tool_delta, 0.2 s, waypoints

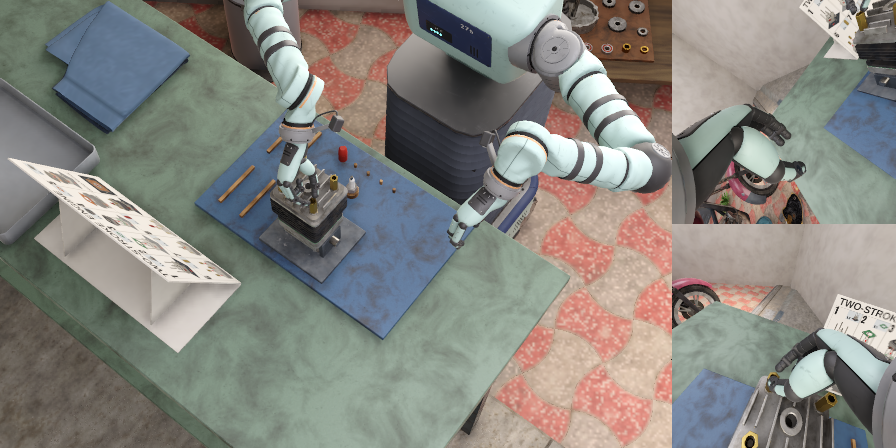R -75 1465 866, 41 86 -29, -70 10 -71, 2, tips 13 28 103, 14 49 103, 5 37 61. L 206 1433 777, 0 100 -1, 74 0 67, 34, tips 13 -16 104, 17 -63 105, 4 -63 105. Base. Camera 1719, -2 87 48, 100 2 0

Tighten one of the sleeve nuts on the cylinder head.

R498500504506512488511t499493501i499509502m500500502 L500500500500500500499t500500500i500500500m500501500 B500500500
